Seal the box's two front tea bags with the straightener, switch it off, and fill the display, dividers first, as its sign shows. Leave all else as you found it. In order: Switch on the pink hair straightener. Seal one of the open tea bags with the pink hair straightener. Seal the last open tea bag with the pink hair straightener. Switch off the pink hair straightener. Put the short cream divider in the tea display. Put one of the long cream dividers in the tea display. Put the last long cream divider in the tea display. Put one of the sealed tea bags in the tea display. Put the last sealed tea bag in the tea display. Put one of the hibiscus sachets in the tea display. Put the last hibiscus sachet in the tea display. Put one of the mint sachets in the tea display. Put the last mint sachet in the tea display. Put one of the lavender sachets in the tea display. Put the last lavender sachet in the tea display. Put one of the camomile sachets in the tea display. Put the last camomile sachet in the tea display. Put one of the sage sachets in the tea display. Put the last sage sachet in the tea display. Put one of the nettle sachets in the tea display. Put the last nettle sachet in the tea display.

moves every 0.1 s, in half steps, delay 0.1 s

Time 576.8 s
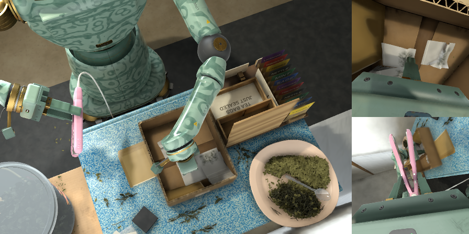C570 R435717330589545487455589497035e317711348 L504783317504600502463500593000e523729383

L505516485
L507514484
L509514482500500500500
L509512482
L506496487
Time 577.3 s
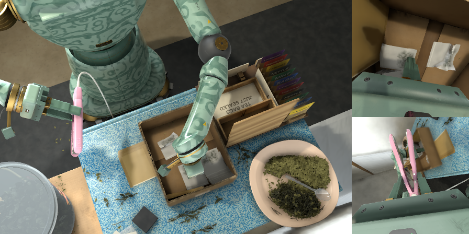C570 R434717330589544487455589497035e317711348 L505784314500600500463500593000e522729383

L503480493500500500540
L503462495500500500540
L504456497500500500526
L501472496
hold
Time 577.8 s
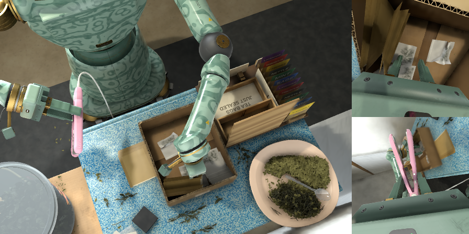C570 R435717330589544488455589497035e317711348 L506775313500600500463500593041e523725382

hold
hold
hold
hold
hold
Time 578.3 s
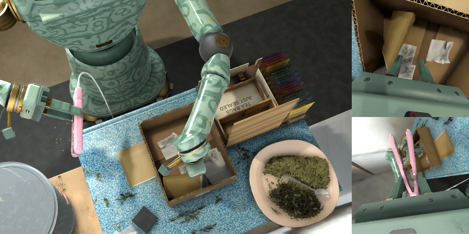C570 R435717330589544488455589497035e317711348 L506775313500600500463500593041e523725382

hold
L502504491487502496500
L503502485472506493500
L503502485466508492500
L501500485466510490500
L501500484467510490500
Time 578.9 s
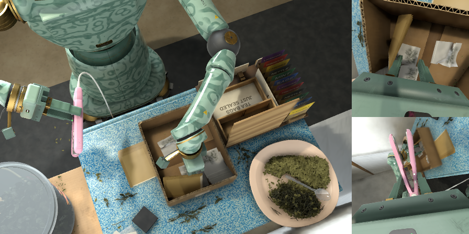C570 R435717330589544488455589497035e317711348 L506775310506597477469523592041e530729388

L503500483466508492500
L503500483466508492500
L501498485466510492500
L499498486466510492500
L501498485466508492500
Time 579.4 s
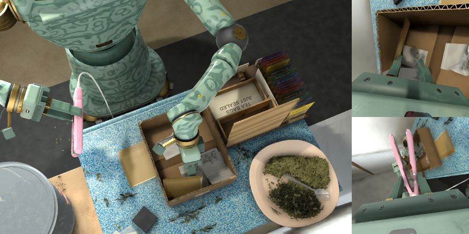C570 R435717330589544488455589497035e317711348 L506773307510585448480553583041e537735397

L501496484466508492500
L501496485466510492500
L501496485466510492500
L500496488468508492500
L500498492480504494500
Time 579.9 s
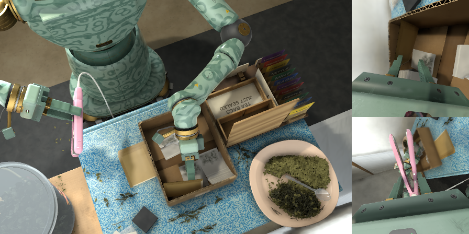C570 R435717330589544488455589497035e317711348 L506771303510566426490575566041e540740403

L501502496493502497500
hold
hold
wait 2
L501496496
L501490494
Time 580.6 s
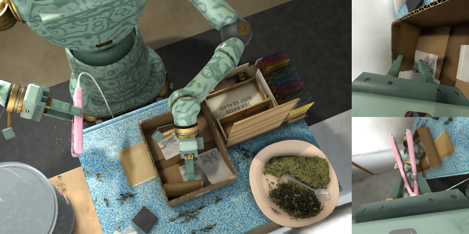C570 R435717330589544488455589497035e317711348 L506771303510562422493579561041e540742405

L501486494
L501486494
L503486493
L503488493
L501494496
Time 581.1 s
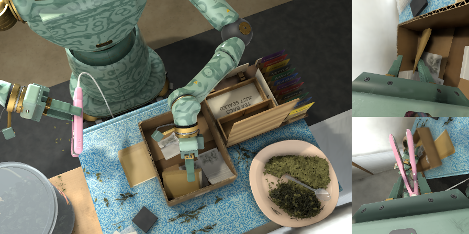C570 R435717330589544488455589497035e317711348 L506766302510562422492579561042e540740404

hold
hold
hold
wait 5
L500508498513498502500
L499512496525498503500
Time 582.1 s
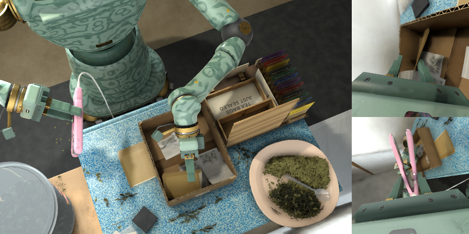C570 R435717330589545488455589497035e317711348 L506766302510564424492577564042e540739403

L497512494529500504500
L499514494531500504500
L499512494531500504500
L499510496531500504500
L499510496529502504500
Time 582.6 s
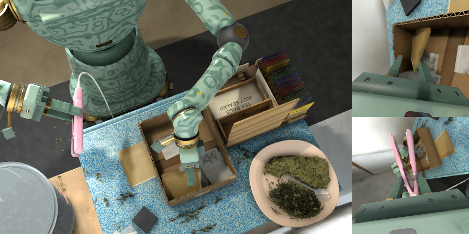C570 R435717330589545487455589497035e317711348 L506768301508582443489558581042e536734396

L499510496527500505500
L499508496519500502500
hold
hold
hold
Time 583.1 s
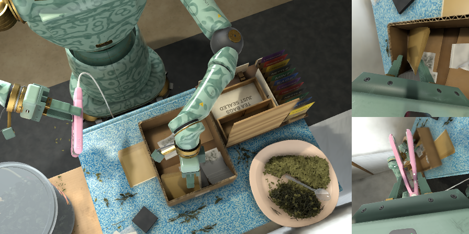C570 R435717330589544488455589497035e317711348 L505769301506590457488543589042e531730389

L500504498500500500497
hold
L502504498500500500497
hold
L502502498500500500497
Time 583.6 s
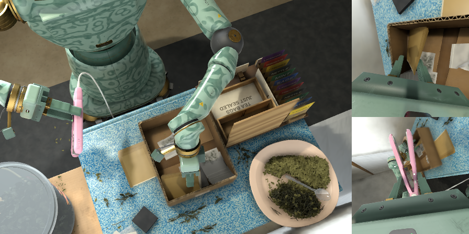C570 R435717330589544488455589497035e317711348 L505769301506590457488544589036e531730389

hold
L502504498500500500497
hold
L502504498500500500497
hold
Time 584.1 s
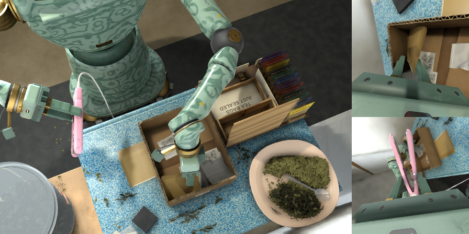C570 R435717330589544488455589497035e317711348 L505769301506590457488544589027e531730389

L499502496500500500497
hold
L502504498500500500497
hold
L502504498500500500497
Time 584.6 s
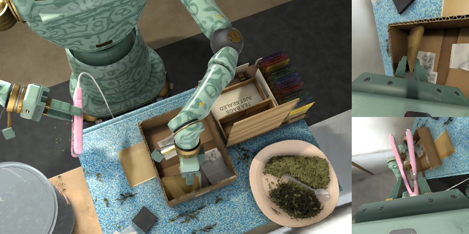C570 R435717330589544488455589497035e317711348 L505769301506590456488544589021e531730389

hold
L500504498500500500497
hold
L502504498500500500497
hold
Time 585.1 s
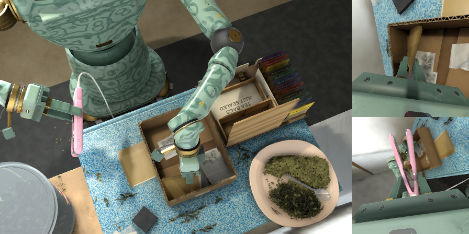C570 R435717330589544488455589497035e317711348 L505769301506590456489544589012e531730389

L502504498500500500497
hold
L500504498500500502497
hold
hold
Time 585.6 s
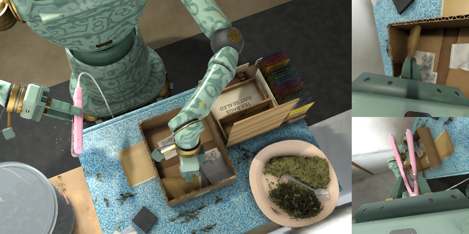C570 R435717330589544488455589497035e317711348 L505769301505590456488544589003e531730390

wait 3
L502502498508494500500
L500500498516488501500
L498498498519486502500
L500498498519486504500
L500500498519488504500
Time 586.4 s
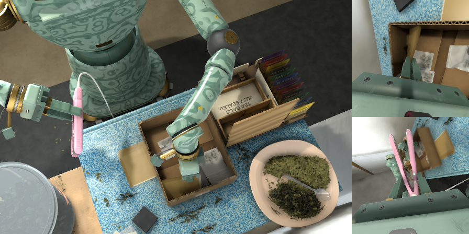C570 R434717330589544487455589497035e317711348 L505768301507594467480534592003e526726385

L500500498517488505500
L500500500517486505500
L502500498517486505500
L500500498520486506500
L500500498518488507500
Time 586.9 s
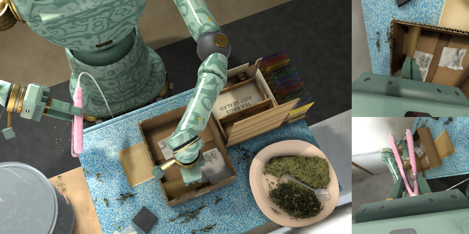C570 R435717330589545487455589497035e317711348 L505768302505598484468517593003e518721379

L502502498511492504500
L501504496504498501511
hold
hold
hold
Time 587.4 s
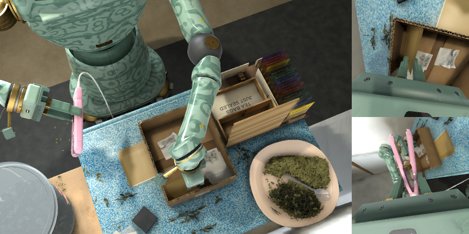C570 R435717330589544488455589497035e317711348 L505767302503600491463510592014e515719377

L503502495498500498500
L504500489495500497500
L507500482491500496500
L506500480489500496500
L508500480489500496500
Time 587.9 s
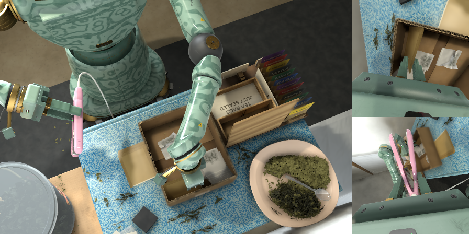C570 R435717330589544488455589497035e317711348 L505767300506599487463514592014e515719377

L508498480487500496500
L506498480489500496500
L504500487493500497500
hold
hold
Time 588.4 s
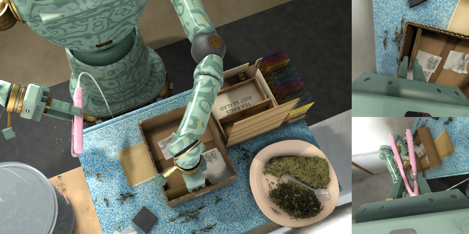C570 R435717330589544488455589497035e317711348 L507765297509597478464524590014e517720378

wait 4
L503504495
hold
hold
hold
L501502494485498495500
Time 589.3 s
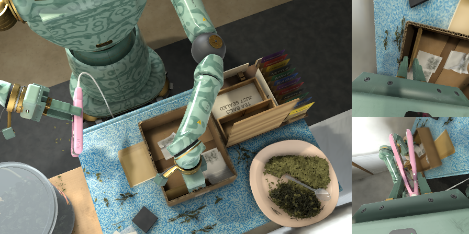C570 R435717330589544488455589497035e317711348 L507766297509597478464524590014e517720378

L502500491471498489500e557514532
L505502493467500486500e558516536
L502502491465500486500
L504500487465500486500
L505500485467500488500
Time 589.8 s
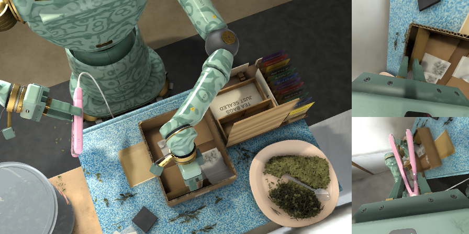C570 R435717330589544488455589497035e317711348 L507764295519586453468551580014e527724384

L506500489480500492500
hold
hold
hold
hold
L498492502
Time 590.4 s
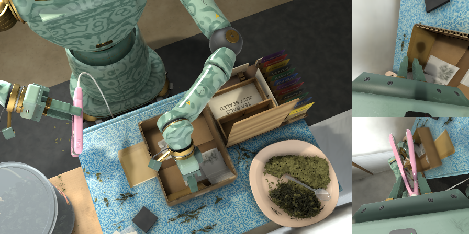C570 R435717330589544488455589497035e317711348 L508764294524579443471562573014e530727387

L496482509502502502500
L498484519511502506500
L497496527522500510500
L497508529531500512500
L499514527535500512500
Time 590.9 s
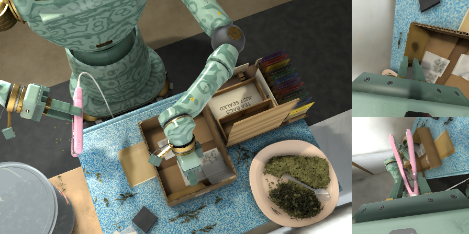C570 R435717330589544488455589497035e317711348 L507761299518587454468549581014e531723387

L499518527535500514500
L499516529533500514527
L499516529533500514500
L499518529535500514500
L499526529533500514500
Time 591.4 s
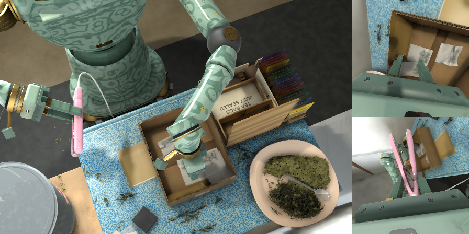C570 R435717330589545487455589497035e317711348 L507765308506598484463517591041e527720383

L499534529531500512500
L500548520522500508500
L498554511511500504500
L499540504
hold
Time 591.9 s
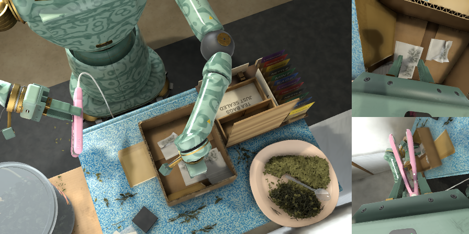C570 R435717330589545488455589497035e317711348 L506775313499600500463500593041e524723382

hold
L501504496
hold
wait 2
L504528497500496500500
L504552497500494500500
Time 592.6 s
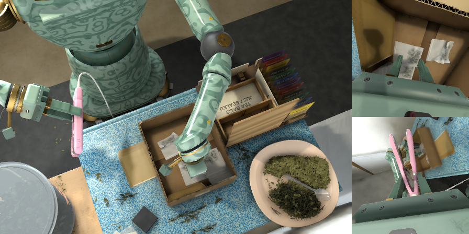C570 R435717330589544488455589497035e317711348 L506775313500600500463500593041e524724382

L504554497502494500500
L502538498
L502520498
L502514498500500500490
L502514498500500500490
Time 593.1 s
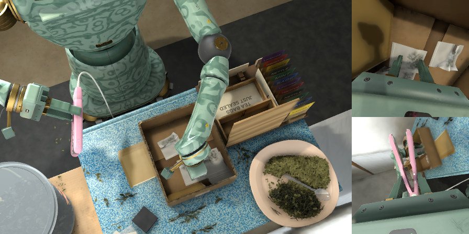C570 R434717330589544487455589497035e317711348 L506784313500600500459500591041e522728383

L502514498500500500490
L502514498500500500490
L502514498502500500490
L502514498502500500490
L501514496500502500492
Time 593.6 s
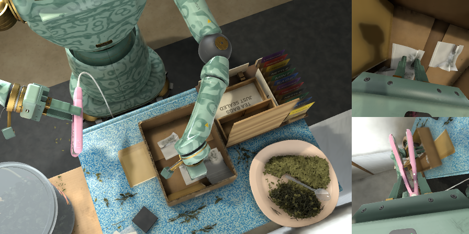C570 R434717330589544487455589497035e317711348 L506784313500600500459500591015e522728383

L504514497500502502493
L504514497
hold
hold
hold
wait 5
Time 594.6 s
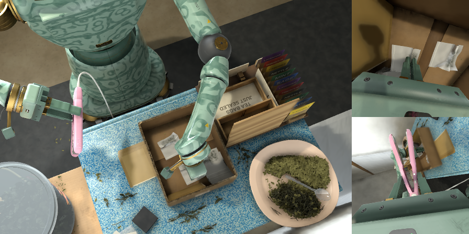C570 R434717330589544487455589497035e317711348 L506784313500600500460500592004e522728383

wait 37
L491504496
L480488494
L480452494
L489418496
L497402496500500500495
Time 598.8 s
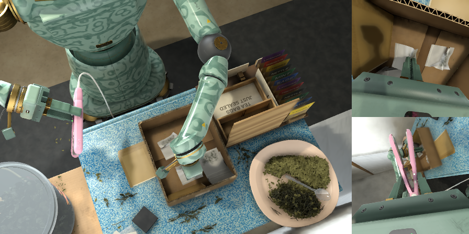C570 R435717330589544488455589497035e317711348 L503776313500600500460500592003e522726382

L499400496498502500500
L493400495491514506500
L485412499482528512500
L481430498474540515500
L477448496471544518500
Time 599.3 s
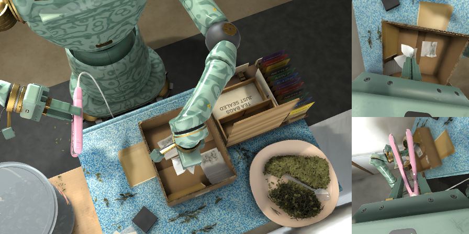C570 R434717330589544488455589497035e317711348 L500750313494599490473508596002e526714382

L475460497469546520500
L475466499467548521500
L476472501467548521500
L476474501467548521500
L474474501467546521500
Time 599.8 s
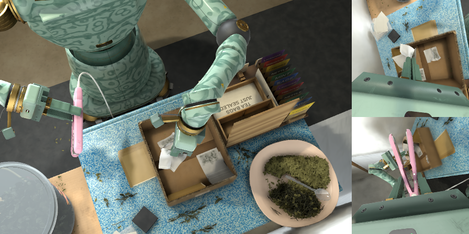C570 R435717330589544488455589497035e317711348 L494739313468590470511535593002e534720389

L474474503467546521500
L474474503469548518500
L474474503469548518500
L474474505467546521500
L475474507467546521500
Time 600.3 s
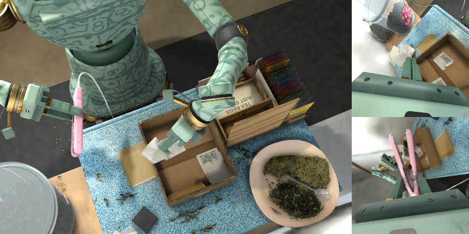C570 R434717330589544488455589497035e317711348 L486731314436570467539566564002e534731392

L475474507467548519500
L475474507467548519500
L475474509467548519500
L478474510469546520500
L482476510471542518500
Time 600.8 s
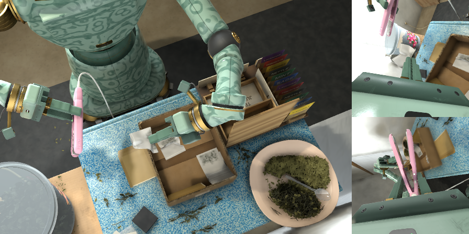C570 R435717330589545487455589497035e317711348 L479723317416550480545585525002e529734389

L485480507476534515500
L493490503485520509500
hold
hold
hold
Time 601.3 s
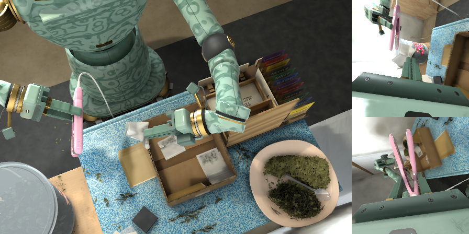C570 R435717330589544488455589497035e317711348 L477720319409540491540591504002e525733386

hold
R523504516485494499500
R550504535473486497500
R561504543467484498500
R561504541467484498500
R562510537471486499500e559502458 L500502498
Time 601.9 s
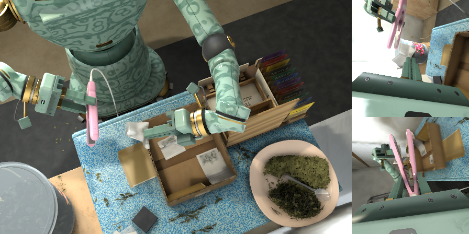C570 R446718338591541488458586473035e327713340 L477720319409541491540591504002e525733386

R565516530478488500500e565504459
R565524520488494500500e564514461
R558528507496498499500
R542520488
R528506474
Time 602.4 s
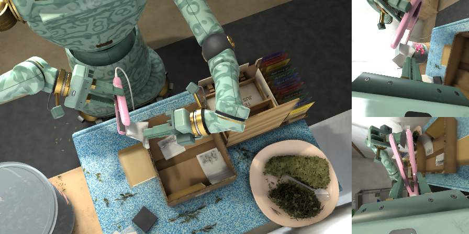C570 R461722343591539488459583461035e341716332 L477720319409541491540591504002e525733386

R518494466
R513490463
R510492466
R506494470
R502496481
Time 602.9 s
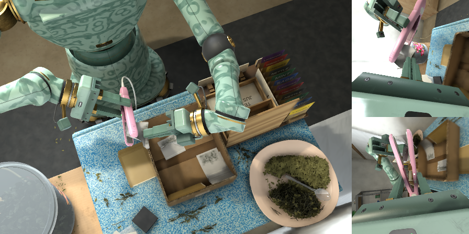C570 R465720334591539488459583461035e345715330 L477720319409541491540591504002e525733386

hold
hold
hold
hold
hold
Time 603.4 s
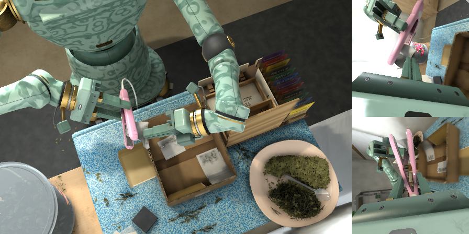C570 R465720334591539488459583461035e345715330 L477720319409541491540591504002e525733386

hold
hold
hold
hold
R502502498500500500490
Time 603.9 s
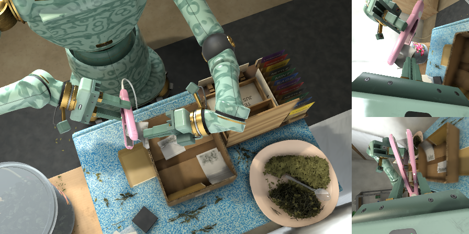C570 R465720334591539488459583461035e345715330 L477720319409541491540591504002e525733386

R502502498500500500490
R502502498500500500490
R500502498500500500490
R500502498502500500490
R502502498502500500490
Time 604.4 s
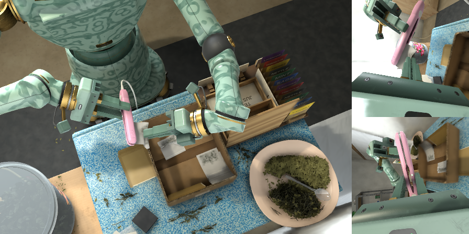C570 R465720334591539488459583461026e345715330 L477720319409541491540591504002e525733386

R502504498500500500490
hold
hold
hold
hold
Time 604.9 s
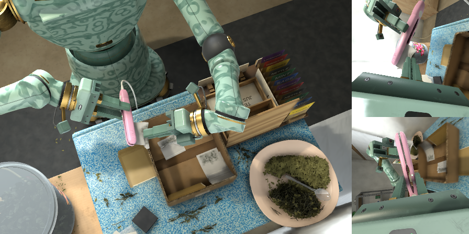C570 R465720333591539488459583461026e345715330 L477720319409541491540591504002e525733386

hold
hold
R500502500
R500502500500498500500
hold
hold
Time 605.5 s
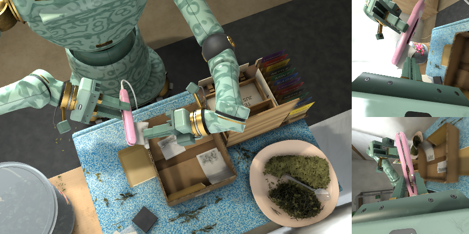C570 R465720333591539488460583461026e345715330 L477720319409540491540591504002e525733386

hold
hold
hold
hold
hold
hold
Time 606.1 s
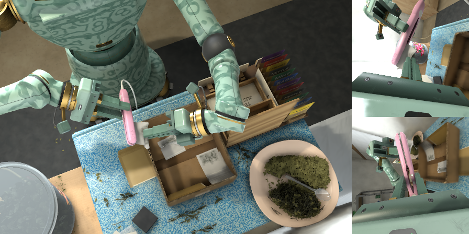C570 R465720333591539488460583461026e345715330 L477720319409540491540591504002e525733386

hold
hold
hold
hold
hold
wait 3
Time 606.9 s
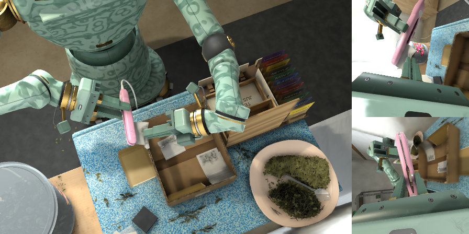C570 R465720333591539488459583462026e345715330 L477720319409541491540591504002e525733386

hold
hold
hold
hold
hold
hold
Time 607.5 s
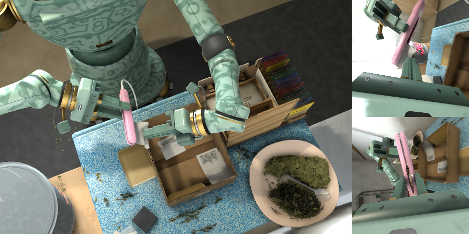C570 R465720334591539488460583461026e345715330 L477720319409541491540591504002e525733386

hold
hold
hold
hold
hold
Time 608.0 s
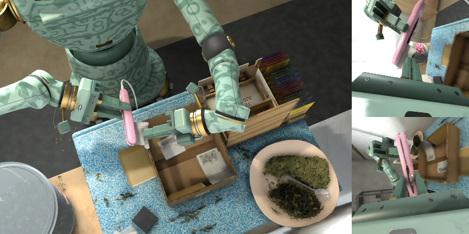C570 R465720333591539488459583461026e345715330 L477720319409541491540591504002e525733386

hold
hold
hold
hold
hold
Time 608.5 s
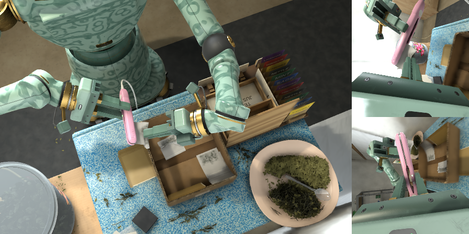C570 R465720334591539488460583461026e345715330 L477720319409541491540591504002e525733386

hold
hold
hold
hold
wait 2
R502504498500500500510
